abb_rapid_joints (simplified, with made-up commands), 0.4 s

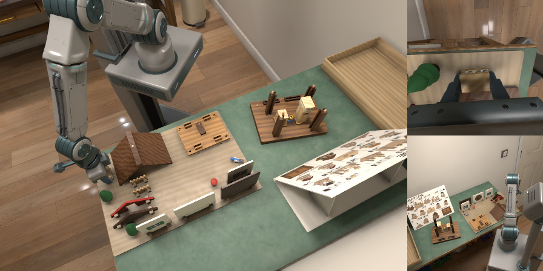R joints 79 41 -8 107 10 33 -144, 101 -495 30, 0 0 -100, -76 65 0, 47. Torso joints 555. Base. Camera 583 -628 841, -24 43 -87, 92 39 -6
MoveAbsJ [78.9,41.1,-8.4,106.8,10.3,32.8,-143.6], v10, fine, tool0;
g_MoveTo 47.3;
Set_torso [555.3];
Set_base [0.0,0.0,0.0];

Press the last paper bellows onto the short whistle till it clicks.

MoveAbsJ [78.7,39.5,-8.6,106.8,9.9,34.4,-143.3], v40, fine, tool0;
g_MoveTo 37.0;
